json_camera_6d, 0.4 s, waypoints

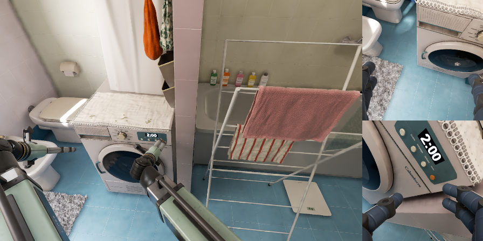R -111 136 871, 10 -12 99, 56 -82 -15, 55, tips 0 -37 145, 12 36 146, -12 36 146. L -494 121 707, -7 18 98, 99 -11 9, 126, tips 0 75 145, 12 -74 147, -12 -74 147. Camera 1356, 0 -74 -67
{"right": {"position": [-0.111, 0.136, 0.871], "rotation": [-0.823, -0.567, 0.018, 0.558, -0.815, -0.154], "gripper": 0.055, "thumb": [0.000, -0.037, 0.145], "index": [0.012, 0.036, 0.146], "middle": [-0.012, 0.036, 0.146]}, "left": {"position": [-0.494, 0.121, 0.707], "rotation": [-0.127, -0.978, 0.167, 0.989, -0.113, 0.091], "gripper": 0.126, "thumb": [0.000, 0.075, 0.145], "index": [0.012, -0.074, 0.147], "middle": [-0.012, -0.074, 0.147]}}

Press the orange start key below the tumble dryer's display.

{"right": {"position": [-0.111, 0.151, 0.884], "rotation": [-0.825, -0.564, 0.019, 0.556, -0.818, -0.146], "gripper": 0.056, "thumb": [0.000, -0.037, 0.145], "index": [0.012, 0.036, 0.146], "middle": [-0.012, 0.036, 0.146]}, "left": {"position": [-0.494, 0.136, 0.720], "rotation": [-0.127, -0.978, 0.168, 0.989, -0.113, 0.092], "gripper": 0.126, "thumb": [0.000, 0.075, 0.145], "index": [0.012, -0.074, 0.147], "middle": [-0.012, -0.074, 0.147]}}
